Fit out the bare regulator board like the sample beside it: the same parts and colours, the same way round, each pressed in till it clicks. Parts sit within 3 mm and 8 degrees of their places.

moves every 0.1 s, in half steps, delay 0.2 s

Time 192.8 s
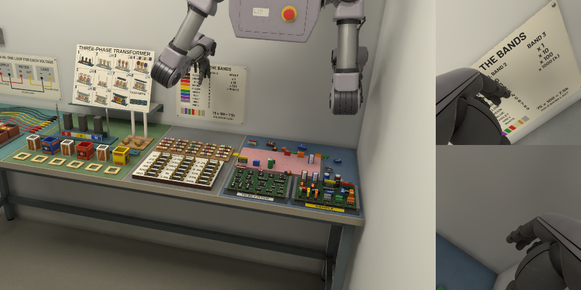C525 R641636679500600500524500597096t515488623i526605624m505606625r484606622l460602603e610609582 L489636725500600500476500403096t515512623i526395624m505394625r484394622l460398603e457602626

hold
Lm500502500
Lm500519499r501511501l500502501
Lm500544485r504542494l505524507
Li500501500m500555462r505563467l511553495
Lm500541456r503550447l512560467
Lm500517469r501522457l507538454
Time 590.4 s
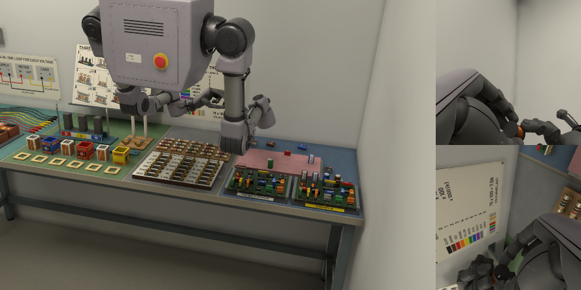C525 R517653682420466550502582558007t514530624i522561625m505544563r488543556l472540551e520641567 L512650685590522462462582458016t515472624i522440626m505441625r489460566l473463559e427634628

Lt503470488i499517494m500516493r500500497l500500498
Ll500500498
Lm500516492r500500497l500500498
Rt502509498i499490497 Ll500499498
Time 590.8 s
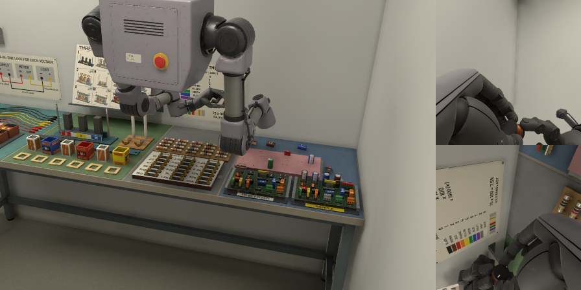C525 R517652682420466550502582558007t515530624i522561625m505544563r488543556l472540551e520641567 L513650685590522462462582458013t515469624i522440625m505441625r489460562l473463556e427634628

Rt501503499i500497499 Lr500499497l500499498
Rt500499500i500501500
hold
Rt500499500 Lr500499498l500499499
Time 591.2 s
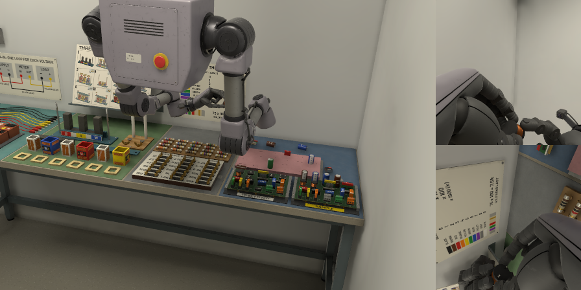C525 R517652682420466550502582558008t515530624i522561626m505544563r488543556l472540551e520641567 L513650685590522462462582458013t515469624i522440625m505442625r488459559l473462553e427634628

Rt500499500i500501500
Rt500497500i500503500
Rt501495500i501507500m500499503r500499503l500499502 Lr500499499l500499499
Rt500496500m500499507r500497506l501498505
Rt500498500i500503500m500498507r500497507l501498506 L500500500
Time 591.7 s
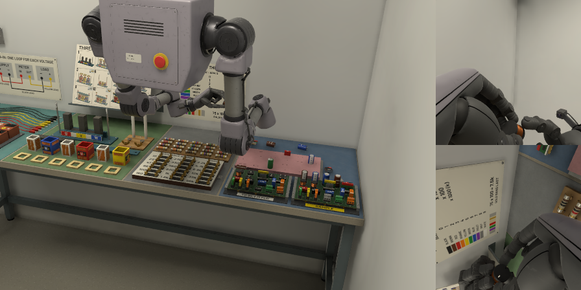C525 R517652682420466550502582558013t515527624i522565626m505544563r488543556l472540551e520641567 L512650685590522462462582458013t515469624i522440625m505442625r488458556l472461552e427634628

R502502499m500500506r500498506l500499505
R515508489499500498500m500500505r500500504l500500504
R525514478502502495500r500500503
R518516466507508486500
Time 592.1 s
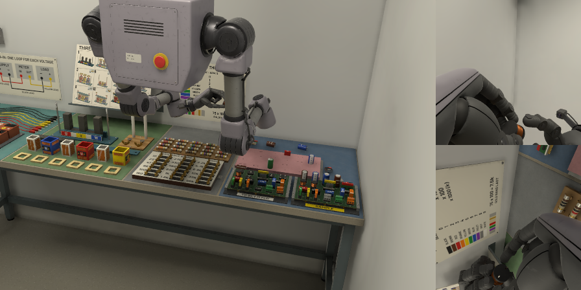C525 R517653682420466550502582558017t515524624i522569626m505543571r489540564l473538558e520641567 L512650685590522462462582458013t515469624i522440625m505442625r488457555l472460551e427634628

R502514464513512479500
R494508476508508483500
hold
hold
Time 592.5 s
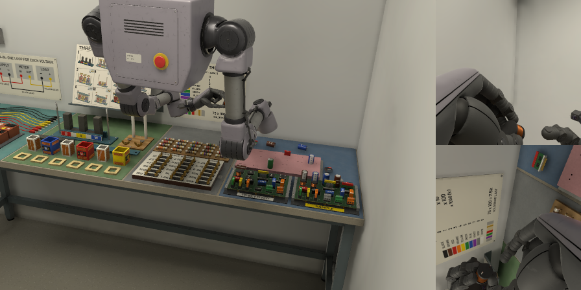C525 R520656675420473553514577562017t515524624i522569626m505543574r489540566l473538559e520642559 L512650685590522461462582458013t515469624i522440625m505442625r488457555l472460551e427634628

R500500500
hold
hold
hold
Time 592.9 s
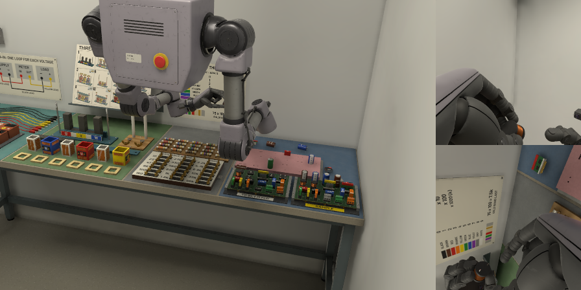C525 R520656675420474553515577562017t515524624i522569626m505543574r489540566l473538559e519642558 L512650685590522462462582458013t515469624i522441625m505442625r488457555l472460551e427634628

R501500497
hold
hold
hold
R506502493505492487500 L489504500505504506500
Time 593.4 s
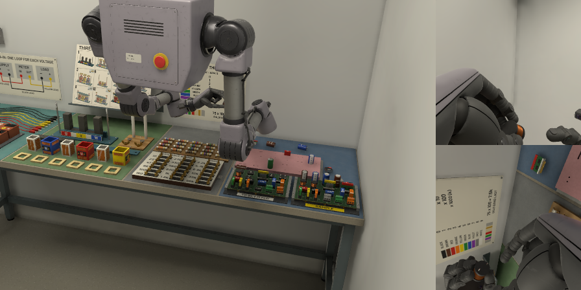C525 R520656674420474553515577562017t515524624i522569626m505543574r489540566l473538559e519642558 L512650685590522462462582458013t515469624i522441625m505442625r488457555l472460551e427634628

R513504485508484474500 L477508502511506515500
R516504482510482469500 L472510502514506518500
R515502480511482471500 L474510501514506516500
R515504480511480471500 L473510499512508517500
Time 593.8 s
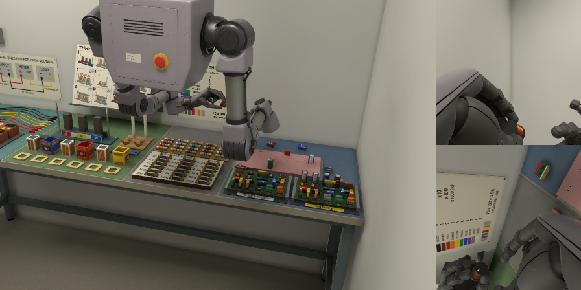C525 R521657672413482546520573566017t515524624i522569626m505543574r489540566l473538559e522642557 L509651685587530461455582463013t515469624i522441625m505442625r488457555l472460551e425634628

R516504482510480469500 L472510502513508518500
R512504482510482469500 L474510501514506518500
R511504480508482470500 L473510499514508516500
R513504479508482470500 L473510499512508517500
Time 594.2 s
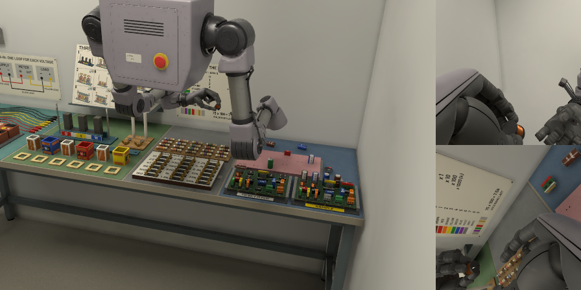C525 R524658668406497534525563573017t515524624i522569626m505543574r489540566l473538559e528641557 L504654685581543460445579472013t515469624i522441625m505442625r488457555l472460551e422635628

R514502483510482469500 L473510503514508518500
R512502482511480471500 L474510501514506516500
R511504480510480469500 L473510499512506517500i499515494m500516491
R513504479510482469500 L473512499513508518500
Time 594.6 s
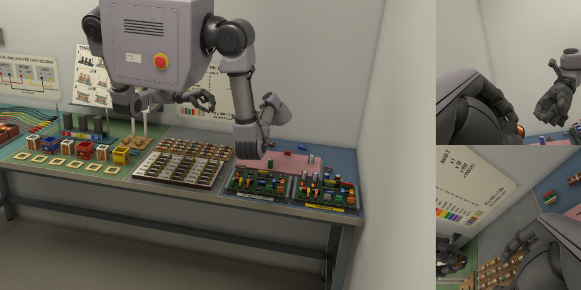C525 R527660663404520520528550582017t515524624i522569626m505543574r489540566l473538559e532641556 L497657685572558461433573485013t515469624i522441625m505442625r488457555l472460551e419635629

R512504482508482470500 L474510501514508518500
R512504482509482472500 L476510500514506516500
R511502480511480471500 L474510501514506516500
R510504478508480470500 L473510499512508517500
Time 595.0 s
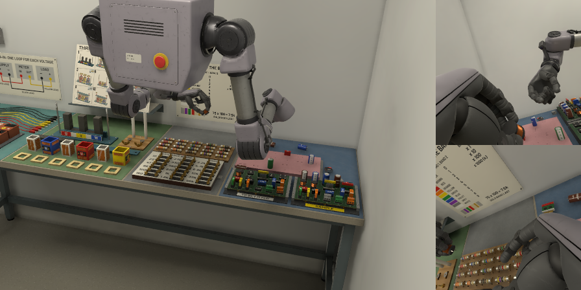C525 R529662658409540509526538589017t515524624i522569626m505543574r489540566l473538559e534640556 L491660686562570464424565496013t515469624i522440625m505442625r488457555l472460551e418635629

R509504481508482470500 L476510500512508517500
R509504481510482469500 L476510500514508518500
R508504479510482469500 L475512498514506518500
R508504479509482472500 L475512498512506517500
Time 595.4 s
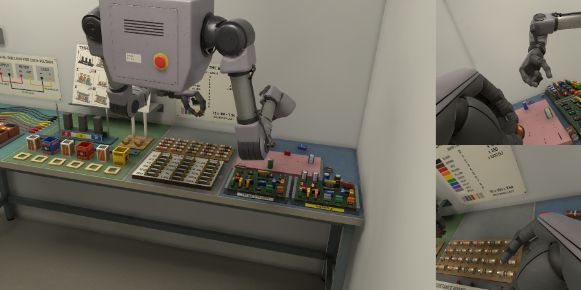C525 R532663653420560501520526594017t515524624i522569626m505543574r489540566l473538559e534640555 L485663686551580469417555506013t515469624i522440625m505442625r488457555l472460551e417635629

R508504479510480469500 L473512499512508517500
R508504479510480469500 L476510500514508516500
R508504479508482470500 L476510500514506518500
R508506479508482470500 L475512498513506518500
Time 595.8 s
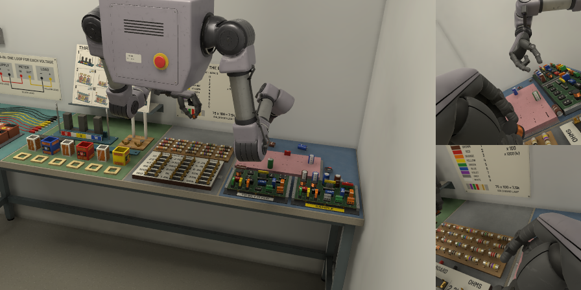C525 R534665648436577496512515598017t515524624i522569626m505543574r489540566l473538559e532641553 L479665686539589475411543515013t515469624i522440625m505442625r488457555l472460551e416636628

R508506479510480469500 L473512499513508518500
R507506477510480469500 L473512499513508518500
R507506477508482470500 L475512498514508516500
R507506477508482470500 L475512498514506516500
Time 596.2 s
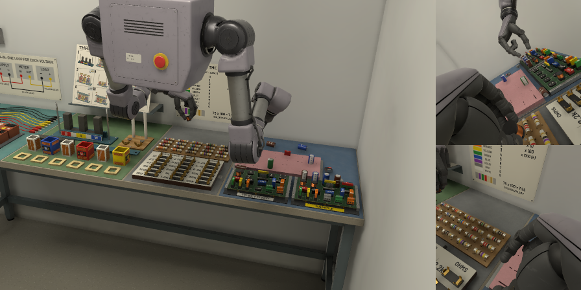C525 R537666644456590494500507600017t515524624i522569626m505543574r489540566l473538559e527641551 L473668686526595483407529523013t515469624i522440625m505442625r488457555l472460551e417636626

R507506477508482470500 L473512499514506518500
R507506477510482469500 L475512498513508518500
R509508476510480469500 L475512498513508518500
R507508477509480472500 L475512498512506517500t502470487
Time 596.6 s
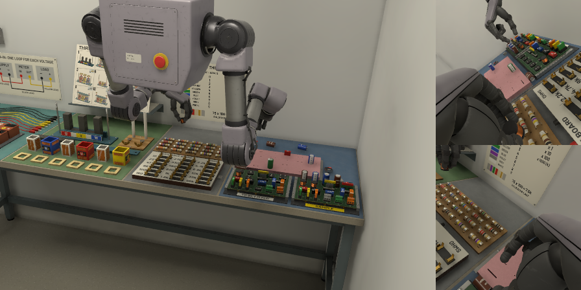C525 R539668639475597495489502599017t515524624i522569626m505543574r489540566l473538559e521642548 L467671686515598491406517529013t515469624i522440625m505442625r488457555l472460551e419637624

R508506479507484473500 L477512497511506515500m500517490
R505504487505490482500 L487508499509504509500
L496502502504502505500
hold
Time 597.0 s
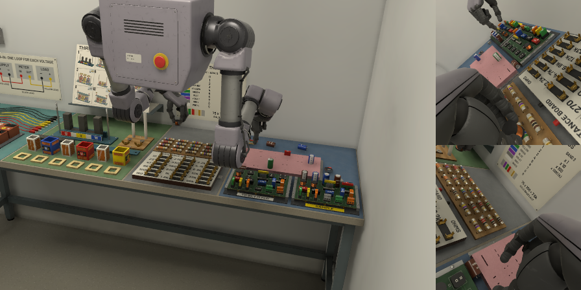C525 R542670634499600500475499597017t515524624i522569626m505543574r489540566l473538559e514641543 L461674686502600500407502536013t514469624i522441625m505442625r488457555l472460551e421638621

R500500500500500500500
hold
B499499499
L500500500 B497494496
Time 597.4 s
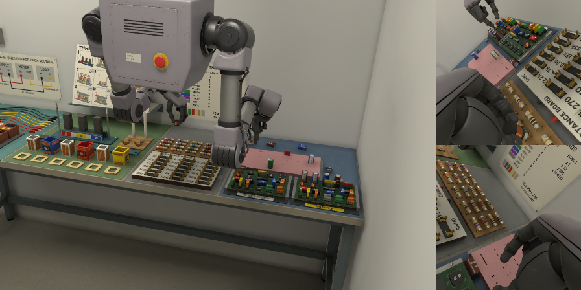C525 R542670634500600501474499597017t515524624i522569626m505543574r489540566l473538559e514641542 L461674686501600501407500536013t514469624i522441625m505442625r488457555l472460551e422638621

B491485489
B484474481
B478464474
B474457468
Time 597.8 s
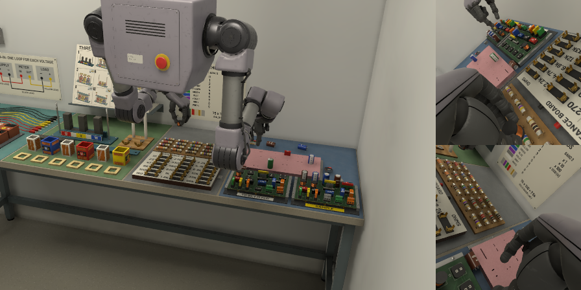C525 R546670629500600501476499597017t515524624i522569626m505543574r489540566l473538559e515641539 L466674683501600501408500538013t514469624i522441625m505442625r488457555l472460551e424638619

Lt504470488 B469451463
B466447459
B465445459
B467447460
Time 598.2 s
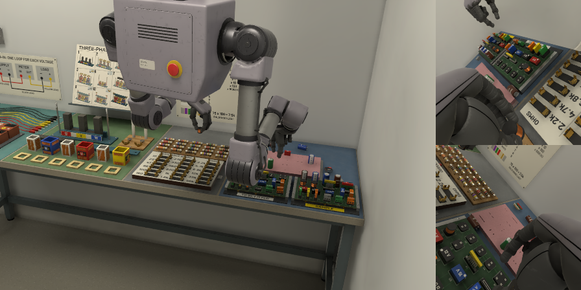C525 R566669601500600501486499599017t515524624i522569626m505543574r489540566l473538559e525641517 L491674663501600501412500547013t514469624i522441625m505442625r488457555l472460551e442638605

B468448461
B471454465
B474460470
B480469477
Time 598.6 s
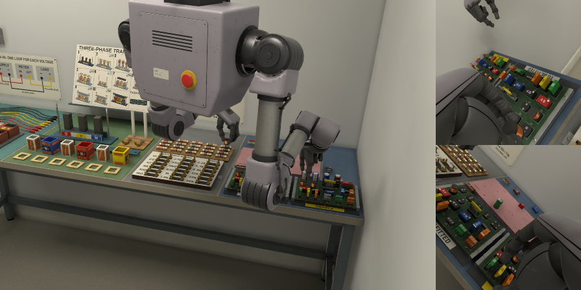C525 R585670566500600501498499600017t515524624i522569626m505543574r489540566l473538559e535641488 L519674636501600501418500557013t515469624i522441625m505442625r488457555l472460551e463638585

B487478484
B494489491
hold
hold
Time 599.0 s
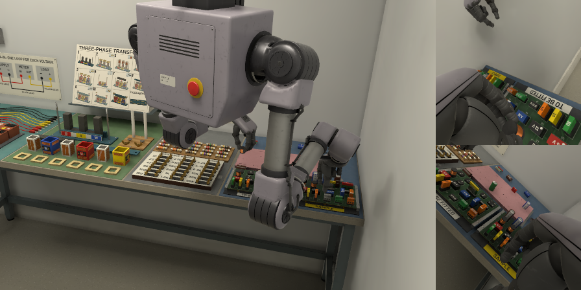C525 R593670547500600501504499600017t515524624i522569626m505543574r489540566l473538559e539641469 L531674621501600501422500562013t515469624i522441625m505442625r488457555l472460551e474638571

hold
hold
hold
hold
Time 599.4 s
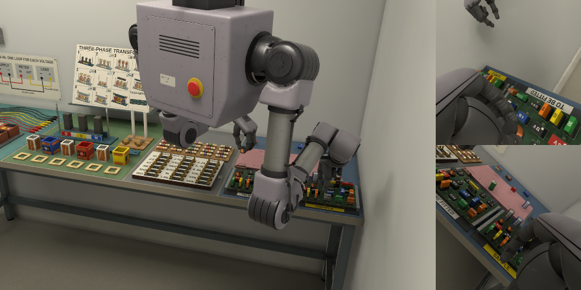C525 R593670547500600501504499600017t515524624i522569626m505543574r489540566l473538559e539641468 L532674621501600501422500563013t515469624i522441625m505442625r488457555l472460551e475638571

L511532506500516500500
L525566513500532500500
L533578514500538500500
L530578513502536499500t505466485i499516494m500519489
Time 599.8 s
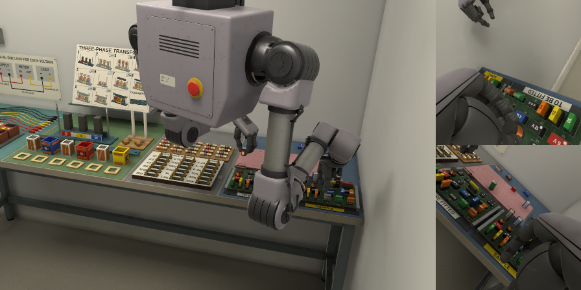C525 R593670547500600501505499600017t515524624i522569626m505543574r489540566l473538559e539641468 L533679622501600501427500569013t515469624i522441625m505442625r488457555l472460551e476637572

L519574507502526499500t506462481i499518492m500521487
L510562502502514499500t506459478i498520491m500523486
L503538501t505462481i498519492m500522487
Lt504469487i499515494m500518490
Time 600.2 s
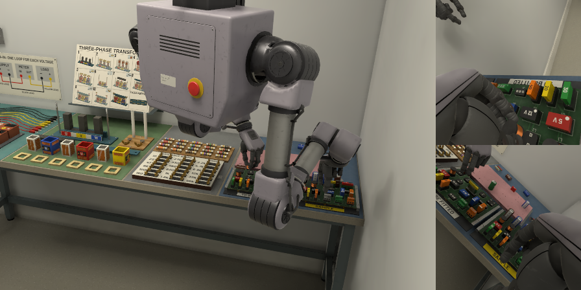C525 R593670547501600501505499600017t515524624i522569626m505543574r489540566l473538559e539641468 L539695624501600500444500583013t515469624i522441625m505442625r488457555l472460551e486631579

L500502500500500500500t504471488i499514495
hold
hold
L500498500
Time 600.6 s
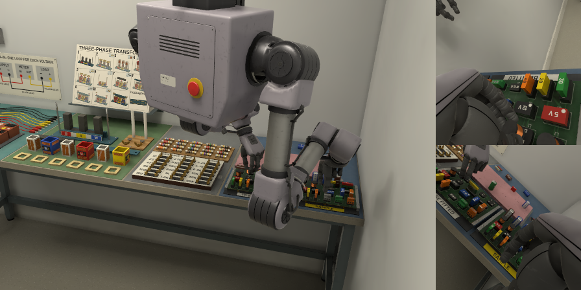C525 R593670547500600501505499600017t515524624i522569626m505543574r489540566l473538559e539641468 L539698624501600501446500584013t515469624i522440626m505442625r488457555l472460551e488630581

hold
L500504500
L499512498
L500516500
L500514500
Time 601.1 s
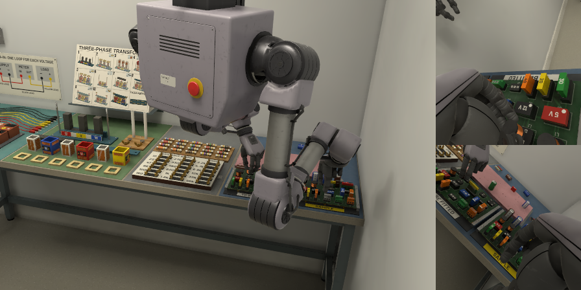C525 R593670547500600501505499600017t515524624i522569626m505543574r489540566l473538559e539641468 L539699624502600501446500584013t516469624i522440626m505442625r488457555l472460551e488630581

L500508500
L500506500
L500506500
Lt502470488i499515494
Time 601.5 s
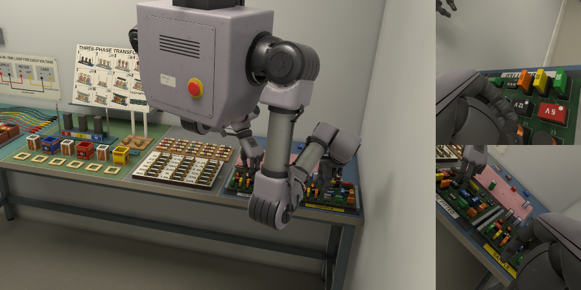C525 R593670547500600501505499600017t515524624i522569626m505543574r489540566l473538559e539641468 L539701624501600501446500584013t516469624i522440626m505442625r488457555l472460551e488630582

hold
hold
hold
L499504498t503469486
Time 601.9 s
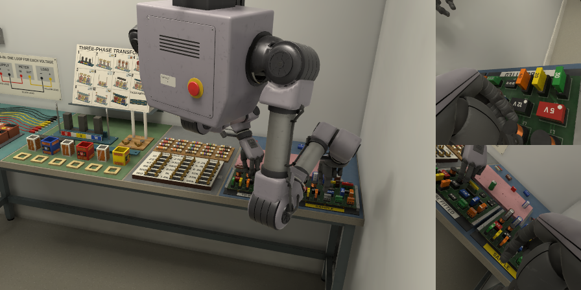C525 R593670547500600501505499600017t515524624i522569626m505543574r489540566l473538559e539641468 L539702624502600501446500584013t515469624i522440625m505442625r488457555l472460551e488629582

L497508497t503468486i499515494m500519489
L496510495t504465484i499516493m500520488
L496514495t505461481i499519492m500522487
L493518494t506458477i498520491m500524485
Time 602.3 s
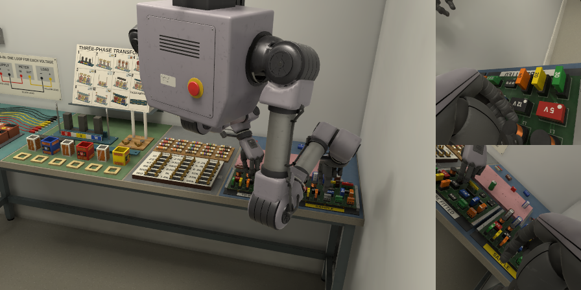C525 R593670547500600501505499600017t515524624i522569626m505543574r489540566l473538559e539641468 L539702624502600501446500584013t515469624i522441625m505442625r488457555l472460551e488630582

L492522493t506456476i498521491
L491526491t506456475i498523489m500522487
L489528490
L488532488
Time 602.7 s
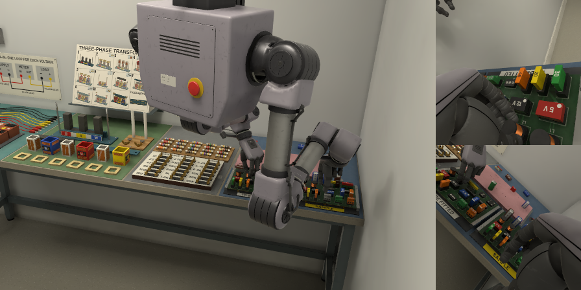C525 R594670547500600501505499600017t515524624i522569626m505543574r489540566l473538559e539641468 L539703624502600501446500584013t515469624i522441625m505442625r488457555l472460551e488630582

L487536486
hold
L487534486497500503500
hold
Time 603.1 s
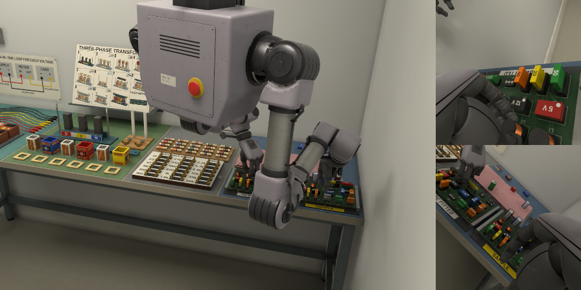C525 R594670547500600501504499600017t515524624i522569626m505543574r489540566l473538559e539641468 L539703624503600502446500584013t515468623i522441625m505441624r488457555l472460551e488630581

hold
L491526489
L495516494
L498508496
L500502500t504466485i499518493m500518492
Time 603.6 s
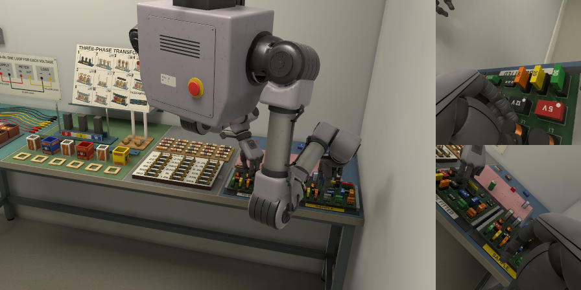C525 R594670547500600501505499600017t515524624i522569626m505543574r489540566l473538559e539641468 L539703624503600501446501584013t515468623i522441625m505441624r488457555l472460551e488630581

L502500499t501488496i499506498m500506497
Lt500501500i500500499m500500499
Li500499500m500499500
Lm500499500
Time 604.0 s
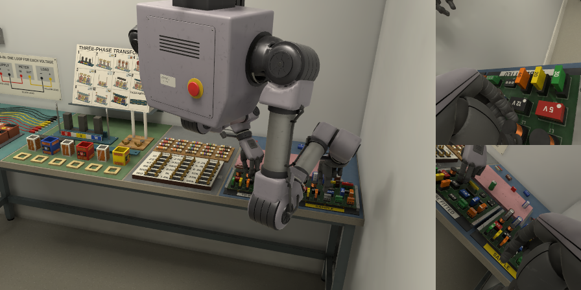C525 R593670547500600501505499600017t515524624i522569626m505543574r489540566l473538559e539641468 L539703624501600500445501584014t515469623i522440625m505441625r488457555l472460551e489629582

Lt500499499i500499500m500499500
L500502500t500501500i500498500m500497500
Lt500505500i501493500m500492500r500501503l500501502
Lt500506500i501493500m500491500r500503506l501502505
Lt500504500m500494500r500502508l501502506
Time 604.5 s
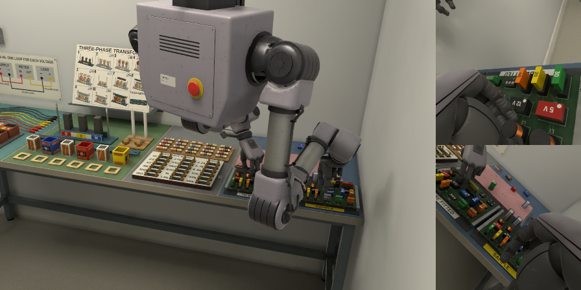C525 R593669547500600501505499600017t515524624i522569626m505543574r489540566l473538559e539641468 L539703624501600500446501584019t515472623i522438625m505439625r488457555l472460551e489629582

L500498500t500501501r500501506l500501505
L500492500t500499501m500500501r500500504l500500503
L500484500r500500503l500500502
L500472500
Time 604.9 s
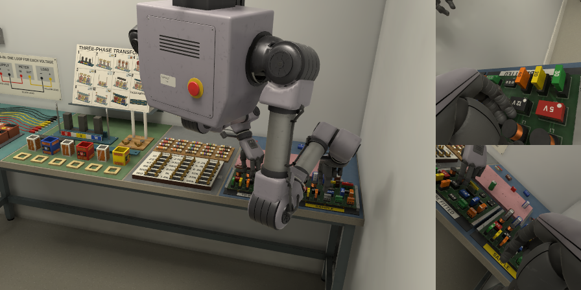C525 R593670547500600501505499600017t515524624i522569626m505543574r489540566l473538559e539641468 L539703624501600500446500584031t515477624i522432625m505431625r489460562l473462556e489629582

L500460500
L500446500l500500501
L500438500
L500432500
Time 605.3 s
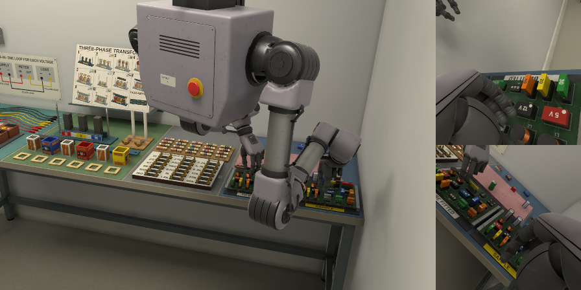C525 R593670547500600501505499600017t515524624i522569626m505543574r489540566l473538559e539641468 L539697624501600501446500584030t515476624i522431625m505431626r489460566l473462559e488630581

L500438500
L500464500
L500488500
hold
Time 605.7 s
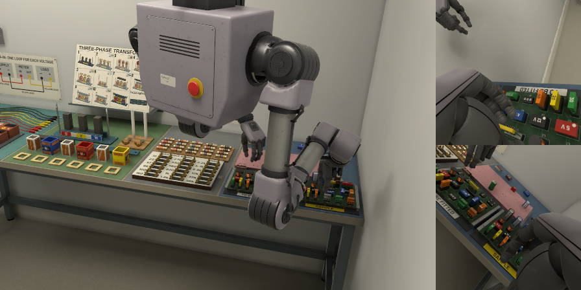C525 R593670547500600501504499600017t515524624i522569626m505543574r489540566l473538559e539641468 L539683624502600501446500584030t515476624i522431625m505431626r489460566l473462560e487631579

hold
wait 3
L499500503
hold
hold
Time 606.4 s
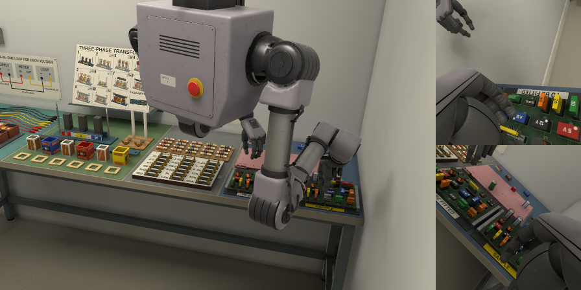C525 R593670547500600501505499600017t515524624i522569626m505543574r489540566l473538559e539641468 L539681624501600500446501584030t515476625i522431625m505431626r489460566l473462560e487631579

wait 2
Rt500496501i500506501m500500504
Rt500485502i502517502m500506523
Rt500473501i502525501m500529544
Rt500470498i503529498m500552544
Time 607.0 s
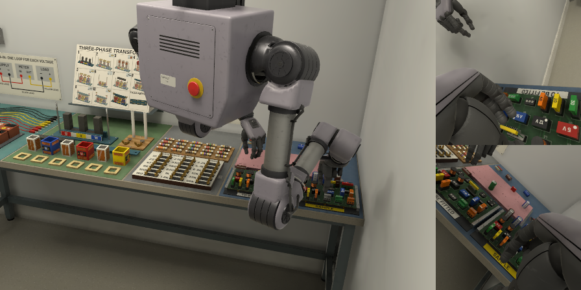C525 R593670547500600501505499600018t515523624i523570626m505543575r489540566l473538559e539641468 L539681624501600500446500584030t515476624i522431625m505431626r489460566l473462560e487631579

Rt500478496i502520496m500555526
Rm500534506
Rt500496499m500516500
Ri500501500m500506500
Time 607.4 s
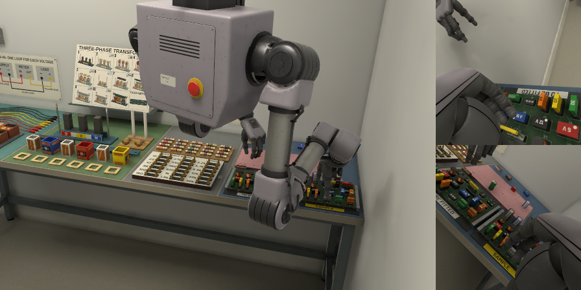C525 R593670547500600501505499600089t515492624i526602625m505590625r489540566l473538559e539641468 L539681624501600500446500584030t515476624i522431625m505431626r489460566l473462560e487631579

hold
B503502503
B512506512
B525511526
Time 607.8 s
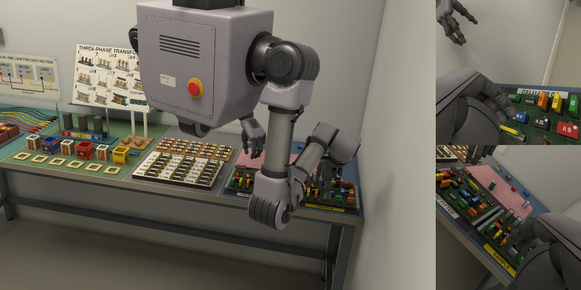C525 R593670547500600501505499600096t515488623i526606624m505606625r489540566l473538559e539641468 L539681624501600500446501584030t515476624i522431625m505431626r489460566l473462560e487631579

B538517539
L501498508 B547522549
B552525553
B553526556
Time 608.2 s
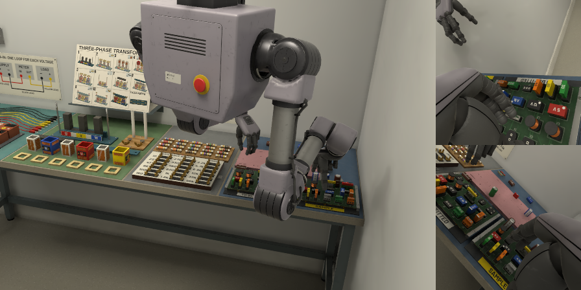C525 R593670563500600501497499600096t515488623i526606624m505606625r489540566l473538559e544641481 L533681637501600500440501580030t515476624i522431625m505431626r489460566l473462560e484631589

B550524552
B542520544
B532515533
B518509519
